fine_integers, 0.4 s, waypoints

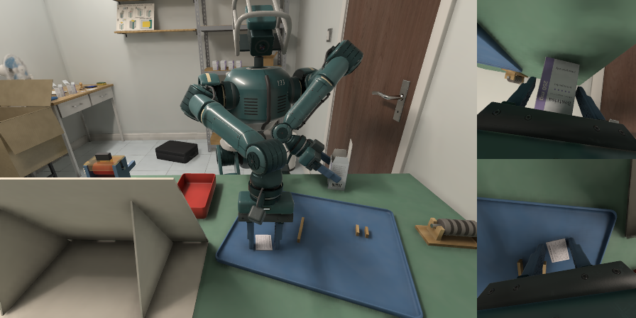R 645 -188 17, 6 -2 -100, -29 -96 1, 46. L 455 114 49, 44 72 -54, -85 52 0, 78. Base. Camera 1024 -330 424, -87 21 -44, 24 97 -3
64541,-18842,1712,30921,-4563,918,4595,45511,11404,4918,-10743,19178,5886,7785,0,0,0

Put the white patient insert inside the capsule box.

64540,-18846,1542,30933,-4565,930,4292,45519,11430,4911,-10745,19177,5887,7785,0,12,-4
